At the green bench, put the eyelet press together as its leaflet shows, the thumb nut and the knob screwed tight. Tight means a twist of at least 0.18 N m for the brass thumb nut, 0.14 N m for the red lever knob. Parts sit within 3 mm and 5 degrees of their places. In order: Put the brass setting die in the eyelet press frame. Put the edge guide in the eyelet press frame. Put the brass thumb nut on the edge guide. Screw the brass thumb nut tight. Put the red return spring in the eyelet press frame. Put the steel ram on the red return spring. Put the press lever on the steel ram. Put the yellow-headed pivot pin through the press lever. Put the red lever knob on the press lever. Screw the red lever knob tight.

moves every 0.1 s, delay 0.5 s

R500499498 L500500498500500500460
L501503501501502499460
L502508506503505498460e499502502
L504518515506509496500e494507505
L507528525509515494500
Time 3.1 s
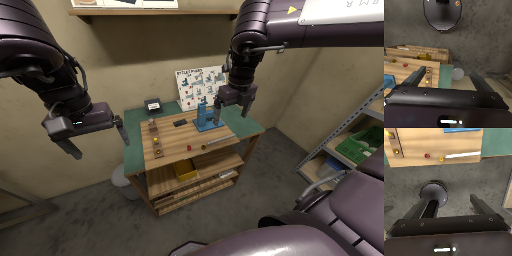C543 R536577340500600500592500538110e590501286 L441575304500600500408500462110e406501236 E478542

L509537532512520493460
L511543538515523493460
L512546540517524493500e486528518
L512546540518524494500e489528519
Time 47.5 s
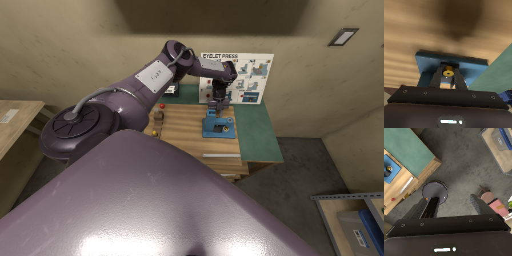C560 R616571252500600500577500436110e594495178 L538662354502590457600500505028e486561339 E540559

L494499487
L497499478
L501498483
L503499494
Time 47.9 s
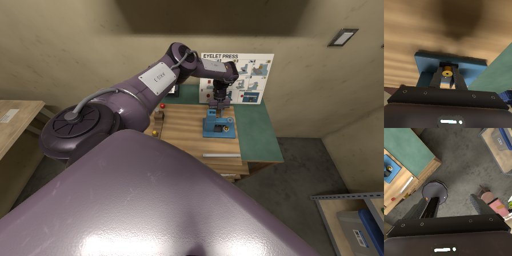C560 R617571252500600500577500436110e594495179 L539663356502590457600500505028e492562338 E540559

L502500509
L499500519
L497499514
L495499504
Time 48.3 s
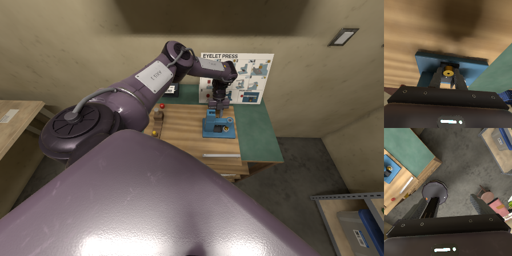C560 R616571252500600500577500436110e594495178 L538663354502590457600500504028e486561339 E540559

L496499494
L499498487
L500498489
L499499495
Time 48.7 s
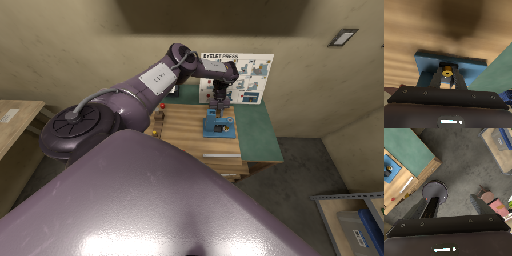C560 R617571252500600500577500436110e594495179 L539663357502590457600500505028e492563338 E540559

hold
hold
hold
hold
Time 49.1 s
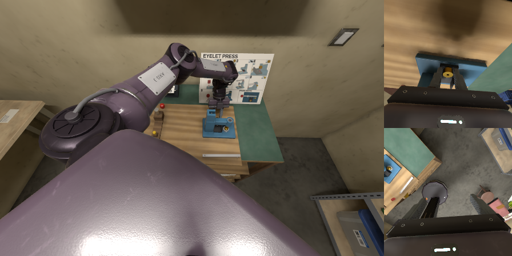C560 R616571252500600500577500436110e594495178 L539662356502590457600500504028e489562338 E540559

L497499498
L497499497
hold
hold
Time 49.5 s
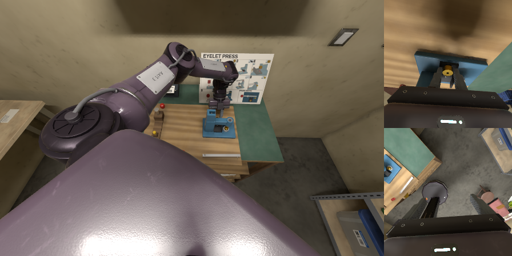C560 R617571252500600500577500436110e594495179 L539662355502590457600500504028e489562339 E540559

hold
L496500493
L496499489
L499499491
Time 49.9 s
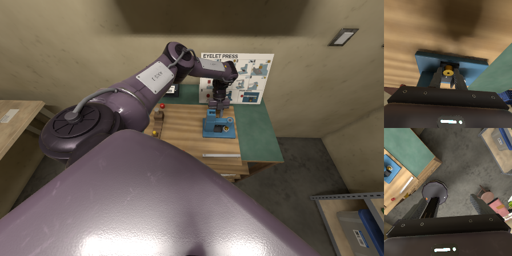C560 R616571252500600500577500436110e594495179 L538662355502590457600500504028e488562339 E540559

L501499498
L501500509
L499500518
L496499514
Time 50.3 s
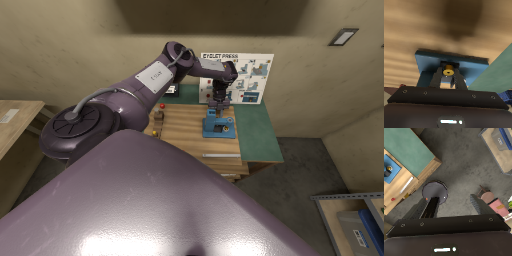C560 R616571252500600500577500436110e594495179 L538662354502590457600500504028e486562339 E540559

L494498502
L494499487
L496499477
L499499482
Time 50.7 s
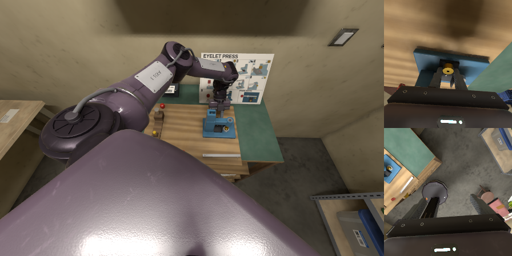C560 R616571252500600500577500436110e594495179 L539663355502590457600500504028e489562339 E540559

L501499494
L501500508
L499500519
L496499514
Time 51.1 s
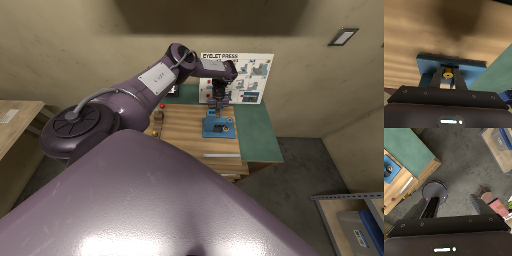C560 R616571252500600500577500436110e593495178 L538662356502590457600500504028e488562338 E540559

L494499502
L494499487
L496499477
L499498482
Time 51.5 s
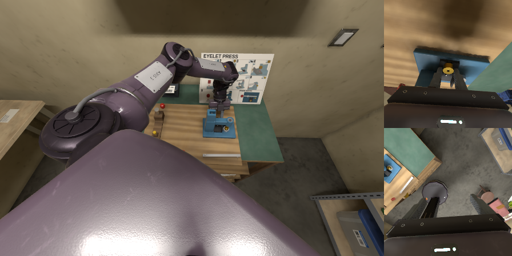C560 R617571252500600500577500436110e594495179 L539663355502590457600500504028e489563339 E540559

L502499494
L501500508
L499500518
L496499514
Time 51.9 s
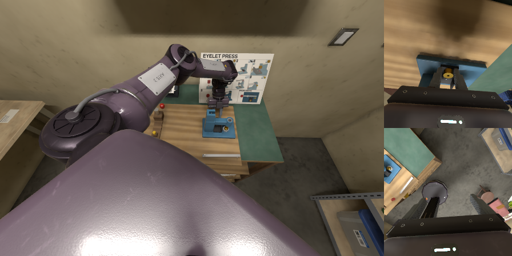C560 R616571252500600500577500436110e593495178 L538663358502590457600500504028e488563338 E540559

L494499502
L493499487
L496498477
L499498482
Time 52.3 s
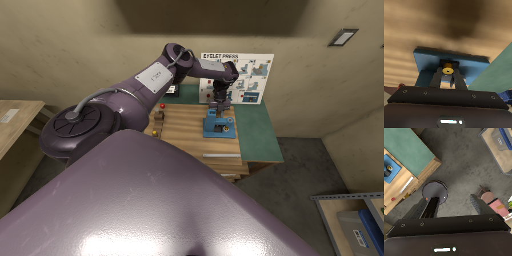C560 R616571252500600500577500436110e594495179 L539663354502590457600500504028e489563339 E540559

L502499493
L501500508
L499500518
L496499514
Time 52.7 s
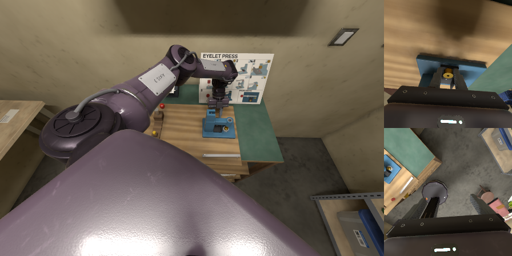C560 R616571252500600500577500436110e593495178 L538663356502590457600499504029e488563338 E540559

L493499501
L493499487
L496499477
L499499482
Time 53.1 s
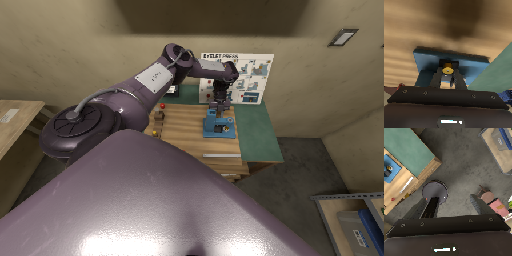C560 R616571252500600500577500436110e594495179 L539663353502590457600500504028e489563338 E540559

L502499493
L501500508
L499500518
L496499514
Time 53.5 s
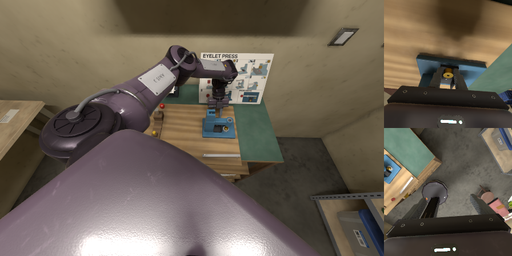C560 R616571252500600500577500436110e593495178 L538663356502590457600500505028e488563338 E540559

L493499501e500497501
L493499486e485495509
L496498477e481497509
L499498482
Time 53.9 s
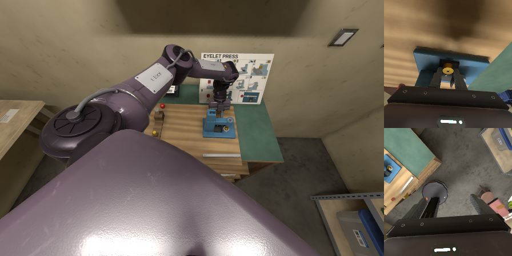C560 R616571252500600500577500436110e594495179 L539663354502590457600500504028e489564338 E540559

L502499494
L501500509
L499500518
L496499514
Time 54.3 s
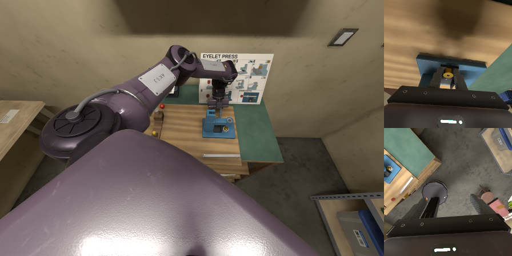C560 R616571252500600500577500436110e593496178 L538663356502590457600500504028e488563338 E540559

L494499501
L494499486
L496498477
L499498483
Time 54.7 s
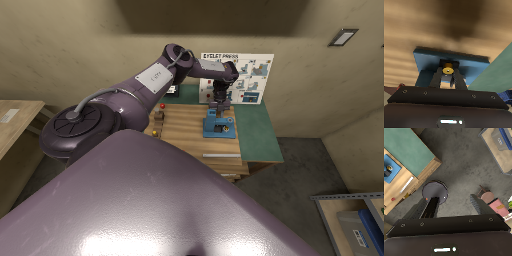C560 R616571252500600500577500436110e594495179 L539663354502590457600500504028e489563338 E540559

L502499494
L501500508
L499500518
L496499514
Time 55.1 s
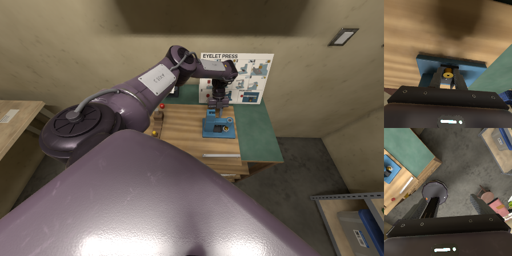C560 R616571252500600500577500436110e593495178 L538663356502590457600500505028e488564338 E540559

L494499502e501497501
L493499487
L496498477
L499498482
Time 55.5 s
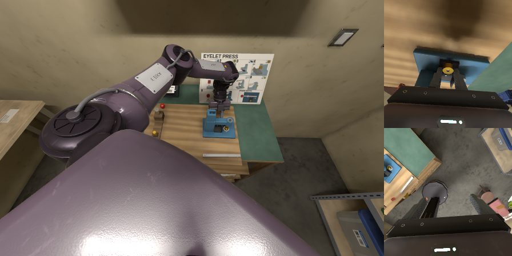C560 R617571252500600500577500436110e594496179 L539663355502590457600500504028e489564339 E540559

L502499494
L501500508
L499500518
L496499514
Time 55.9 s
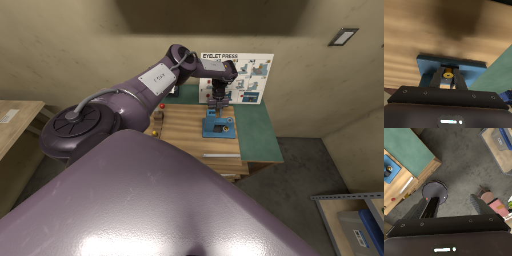C560 R616571252500600500577500436110e593495178 L538663356502590457600500504029e488563338 E540559

L494499503
L495499492
L498499486
L499499489
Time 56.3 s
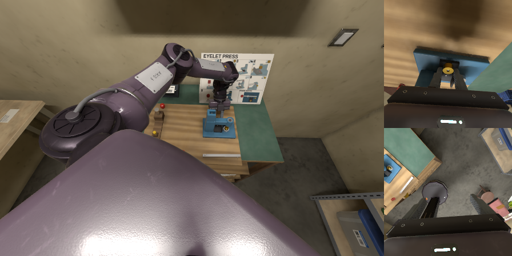C560 R616571252500600500577500436110e594496179 L539663354502590457600500504028e489563339 E540559

hold
L498499497
hold
L498499498
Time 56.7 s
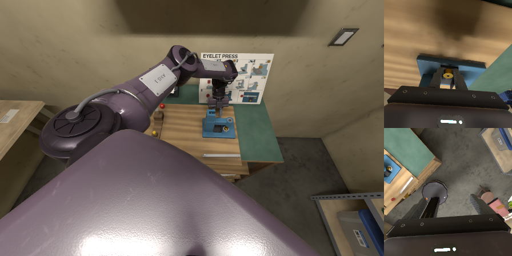C560 R616571252500600500577500436110e593495178 L538663357502590457600500505028e489563338 E540559

L498499498500499500500
L498499498500490500500
L499499497500479500500
L499499498500469500500
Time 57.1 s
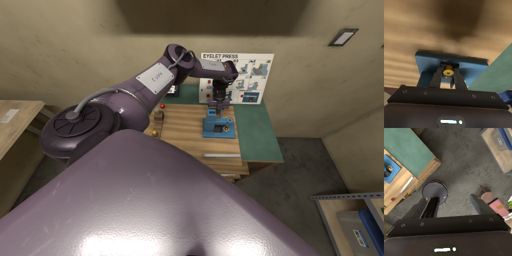C560 R616571252500600500577500436110e594495179 L538663355502590457600500504028e488563339 E540559

L499499499500463500500
L499498500500466500500
L499498500500474500487
L499498500500485500500
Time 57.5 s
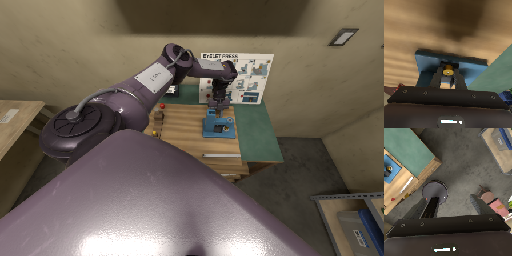C560 R616571252500600500577500436110e594495179 L538663355505590457599500511028e485563340 E540559

hold
hold
hold
hold
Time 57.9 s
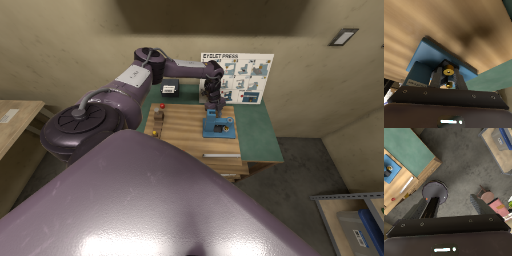C560 R616571252500600500577500436110e594495178 L539663355523590463585500552028e464568343 E540559

L498500496499513500500
L498501496499525500500
L498502495499529501500
L498502495500527501500
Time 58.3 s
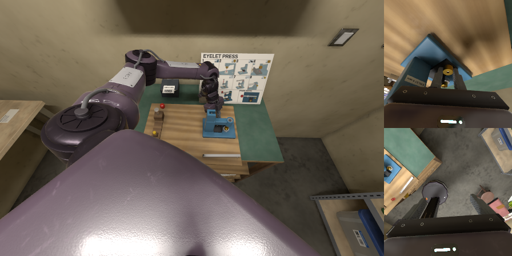C560 R617571252500600500577500436110e594495179 L539662355529590469574500568025e459569343 E540559

L498501496500517500500
hold
L498501496500502500500
hold
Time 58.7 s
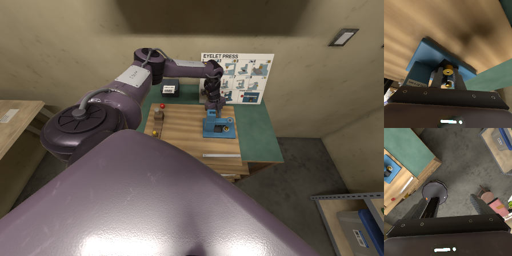C560 R617571252500600500577500436110e594495178 L539662355521590462587500548025e466567343 E540559

L498501496500502500500
L498502495500511500500
L497503495500520500500
L497503495500523500500
